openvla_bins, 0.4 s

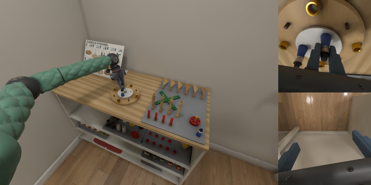R 788 79 403, 0 76 65, -98 -12 15, 110. L -129 -51 958, 27 85 44, 63 -51 59, 17. Base. Head 11 40. Camera 647, 0 -76 -65

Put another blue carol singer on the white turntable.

126 130 130 128 124 125 255 128 128 128 128 128 128 0 128 128 128 128 128
